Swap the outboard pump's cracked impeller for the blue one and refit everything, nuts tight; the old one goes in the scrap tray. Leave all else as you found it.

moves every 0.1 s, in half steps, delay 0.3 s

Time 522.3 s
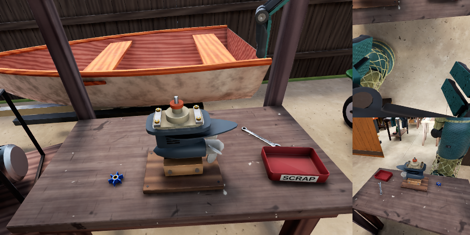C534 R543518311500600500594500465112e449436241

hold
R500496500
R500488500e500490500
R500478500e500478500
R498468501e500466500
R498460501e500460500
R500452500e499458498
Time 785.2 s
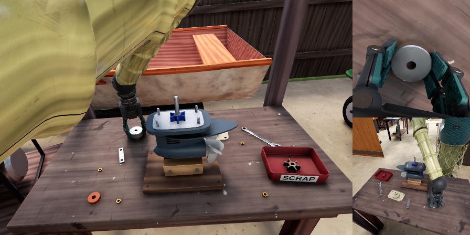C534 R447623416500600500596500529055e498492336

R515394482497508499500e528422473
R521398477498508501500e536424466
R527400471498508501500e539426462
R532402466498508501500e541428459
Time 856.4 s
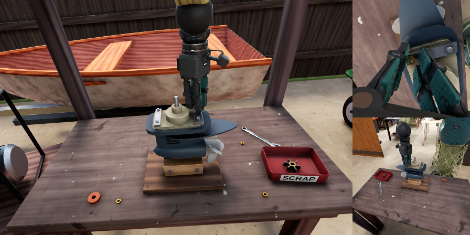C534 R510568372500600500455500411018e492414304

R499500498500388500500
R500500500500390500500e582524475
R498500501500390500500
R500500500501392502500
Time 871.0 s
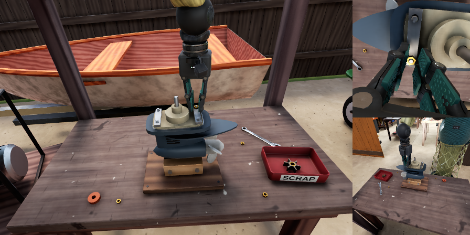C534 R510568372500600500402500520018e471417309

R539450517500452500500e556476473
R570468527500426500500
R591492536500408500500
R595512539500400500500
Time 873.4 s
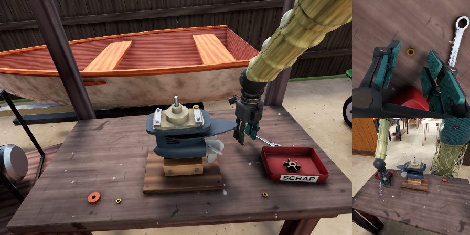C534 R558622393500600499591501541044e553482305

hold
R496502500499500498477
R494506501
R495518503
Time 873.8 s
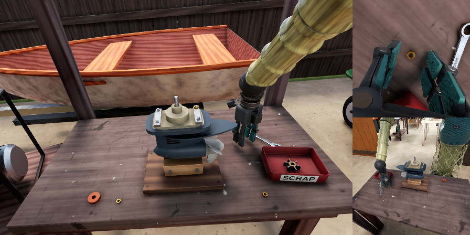C534 R558624393499600500589501546044e553485305

R498526501502502499500
R500522500e500518504
R500512500500500500500e503514498
hold
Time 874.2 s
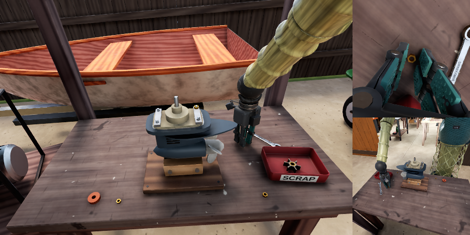C534 R557627393500600500589500546021e552487306

R497504499
hold
hold
R497504499500500500490
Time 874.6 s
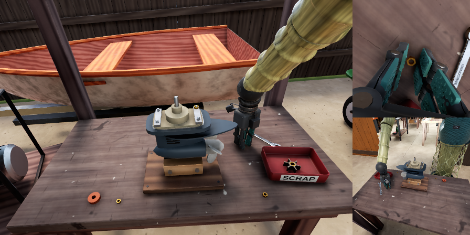C534 R557629393500600500589500546021e552489306

R497504499500500500490
R500504500500500500481
hold
hold
hold
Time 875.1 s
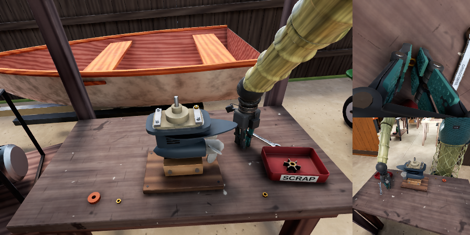C534 R557629393500600500589500546010e552489306

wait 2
R498494501
R498480501500498500500
R497450499500492500500
R496422497500484500500
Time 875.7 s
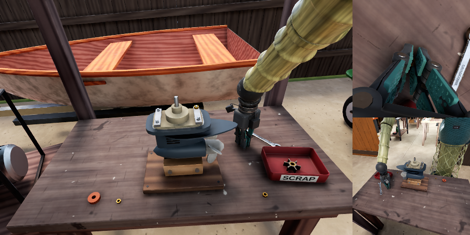C534 R557629393500600500589500546007e552489306

R494404497500476500500
R490398494499470498500e517438468
R483396494497468499500
R479396491498466501500
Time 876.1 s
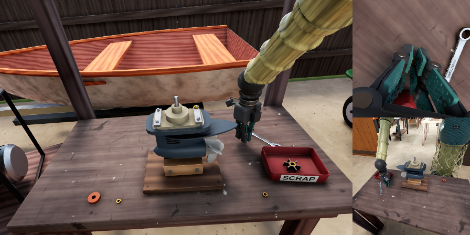C534 R556620393500600501586500551007e554482304

R471396489498462501500
R463400484498460501500e510442460
R455404481500460500500e512446459
R449410478500458500500e508448461
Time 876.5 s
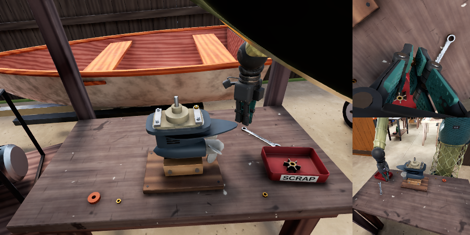C534 R553598392500600501571499570007e557467296

R442416473498456501500e503450464
R433424471498456501500e502456467
R425430468498456501500e500458470
R421438464498456501500e497462474
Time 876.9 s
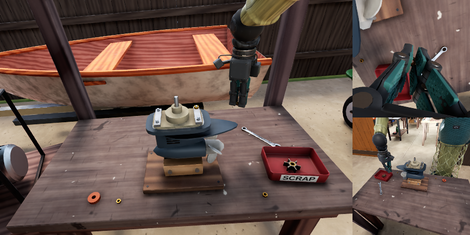C534 R544577388501600501547499588007e559454287

R415448463497456499500e495466478
R410456461498456501500e493472483
R406466458498458501500e491474489
R406472458498458501500e490478494
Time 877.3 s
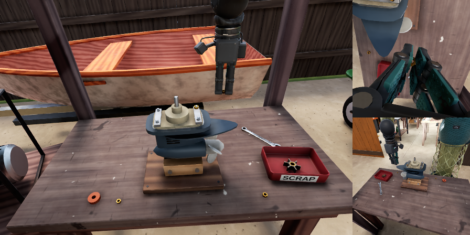C534 R529562380500600501515499599007e559445280

R405480457498460501500e488480500
R402486456498462501500e484482504
R403492458498464501500e481484511
R406500458498466501500e479488516
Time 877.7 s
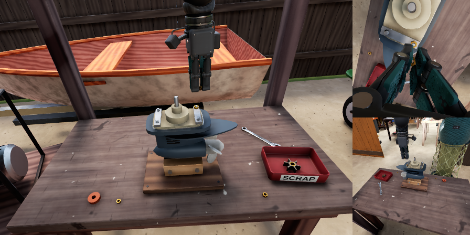C534 R510553371501600500483500599007e557438277

R421520464501470502500e481498524
R442542473501476502500e485510531
R464558485499480503500e489520534
R485562494498484501500e495532532
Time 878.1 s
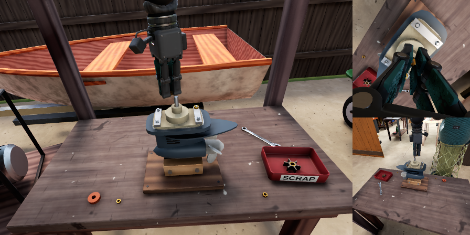C534 R489552361501600500456500590007e553434279

R496544500e500524521
R500520500
hold
hold
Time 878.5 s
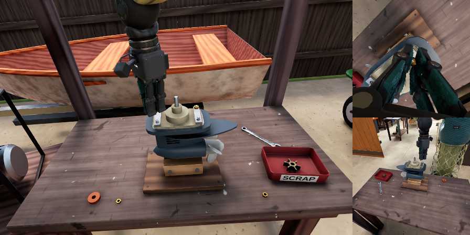C534 R481563357500600500443501582007e550438286

hold
R500500500500498500500
hold
hold
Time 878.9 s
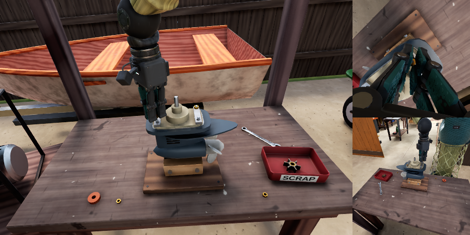C534 R481565357500600500442500582007e550439287

R498506501
R498514501
R500518500
R500516500
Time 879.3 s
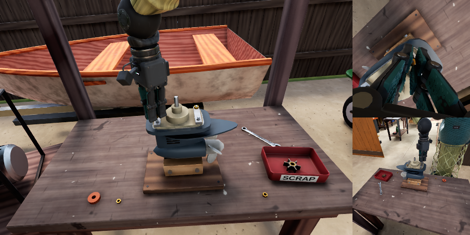C534 R481565357500600500441500581007e550439287

R500512500
hold
hold
R498506501501524502500
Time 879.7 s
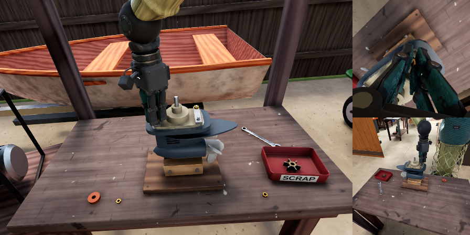C534 R481568357500600500441500581007e550440289

R498504501501550502500e489488501
R498504501500576500500e481480506
R498504501500594500500
R498504501500602500500e464466509
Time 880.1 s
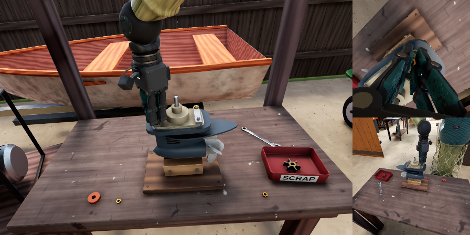C534 R481568357500600500447500585007e549440289

R498504501500604500500
R498504501500606500500e456462511
R498504501500606500500
R498504501500604500500e445460512
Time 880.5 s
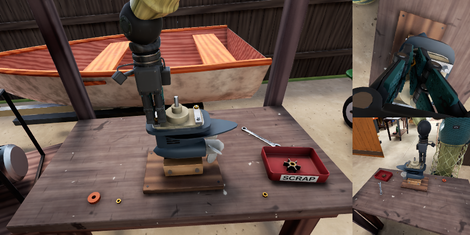C534 R481568357500600500509500600007e543434290

R498504501500606500500
R498504501500606500500e434460514
R498504501500604500500
R498504501500606500500e426462516
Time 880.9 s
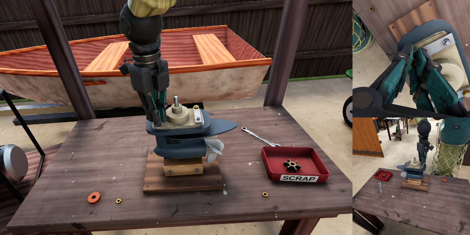C534 R481568357500600500577500564007e533425291

R498504501500606500500
R498504501500606500500
R498504501500606500500e419474515
R498504501499604498500
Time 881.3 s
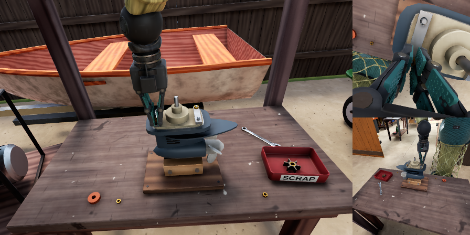C534 R481568357500600501600500491007e519416293

R498504501500604500500
R498504501500606500500e425484514
R498504501500606500500
R498504501500604500500
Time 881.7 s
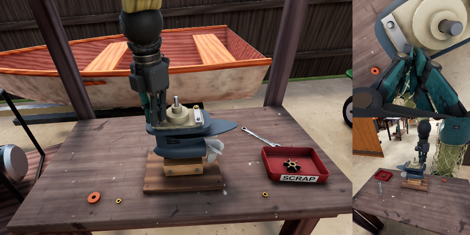C534 R481568357500600500565500424007e501410296

R498504501500606500500e427494513
R498504501500606500500
R498504501500604500500
R498502501500606500500e430502509
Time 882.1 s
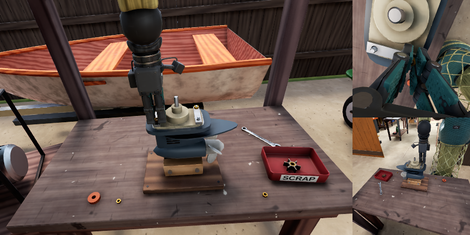C534 R481568357500600500492500400007e486406298

R498502501500598500500
R498502501500562500500
hold
R498502501500504500500
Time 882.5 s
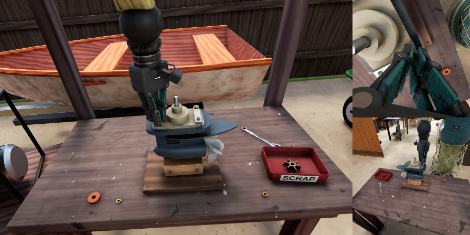C534 R481568357500600500424500435007e471406299

hold
R498502501500500500511
hold
hold
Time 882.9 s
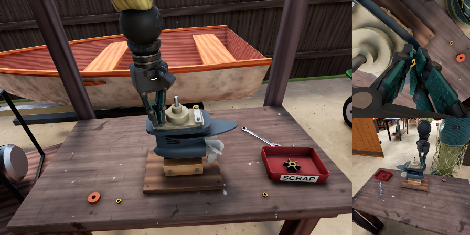C534 R481568357500600501409500458007e465406300

hold
R500498500500494500500
R499494498500454500500
R497488499500412500500e558490486
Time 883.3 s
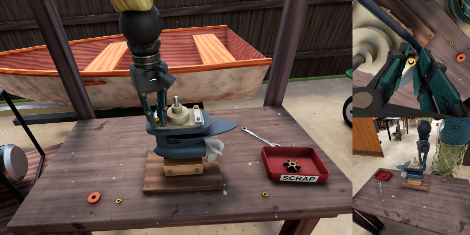C534 R481569357500600500409500458018e465406300

R499486498500394500500e573490482
R499490498500390500500e575496483
R497496499500390500500e575502486
R497498499500390500500
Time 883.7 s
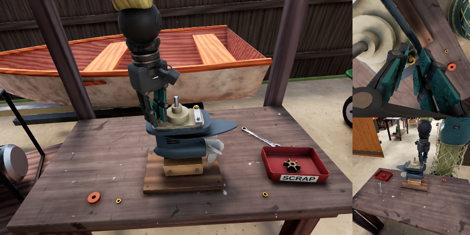C534 R480568357500600500428500430018e471405299

R500500500500390500500e579512490
R500500500500390500500
R500500500500390500500e584522490
R497500499500390500500
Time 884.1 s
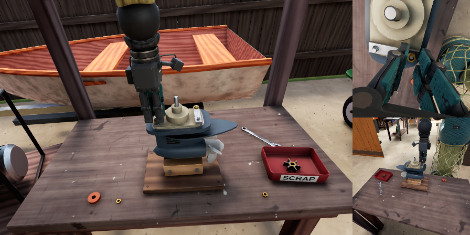C534 R480566357500600501504501400018e487405296

R500500500500392500500e587532488
R500500500500390500500
R500502500500390500500e584540487
R500502500500390500500
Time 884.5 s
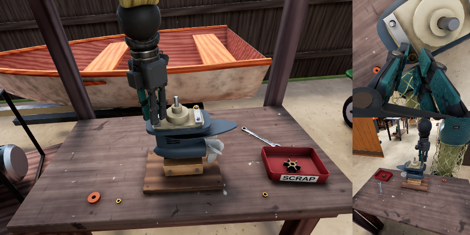C534 R480566357500600501577501436018e505409294

R500500500500390500500e578546489
R497500499500390500500
R497500499500390500500e565548489
R499500498500390500500
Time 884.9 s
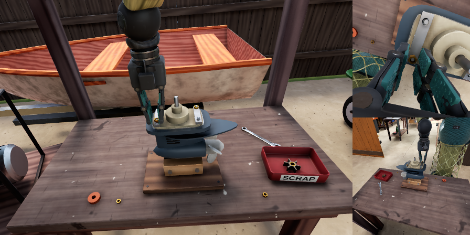C534 R480566357500600501599500514018e523418291

R500500500500390500500e556546489
R498500501500390500500
R498504501500392500500e543544495
R500506500500394500500
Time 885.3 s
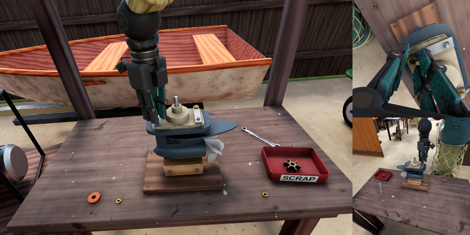C534 R480566357500600500556500583018e538428289

R502510499500396500500e535542497
R503512501500396500500e531542499
R500512500500410500500e525536500
R498510501500432500481
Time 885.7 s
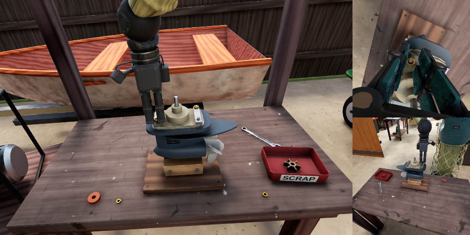C534 R480567357500600500478500598018e547437288

R498506501500460500500
R499502498500484500500
hold
R498500501500502500500
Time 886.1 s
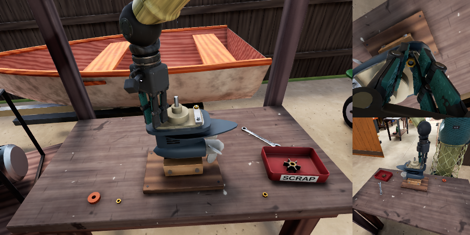C534 R481570357500600500423500563017e552444288

R498500501500522500500
R498500501500546500500e492490502
R498500501500572500500
R498500501500592500500e478474505
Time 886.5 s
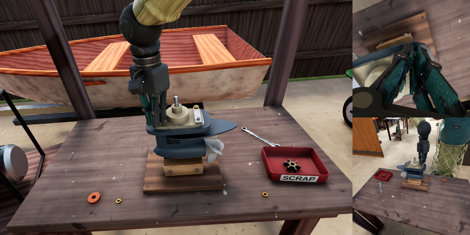C534 R481570357500600500419500558007e553445288

R498500501500602500500
R498500501500606500500e469466506
R498500501500608500500
R498500501500610500500e459462509
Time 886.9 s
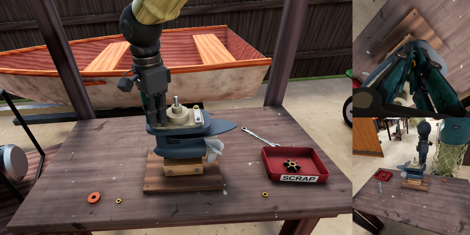C534 R481570357500600500456500590007e549441289

R498502501500610500500
R498502501500610500500e451460511
R498502501500610500500
R498502501500610500500e439456513
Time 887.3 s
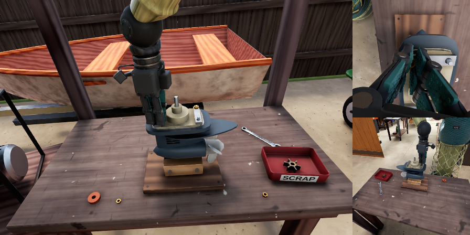C534 R481570357500600500536500593007e541433290

R498502501500612500500
R498502501500612500500e425456514
R498502501499612498500
R498502501500610500500e421464514
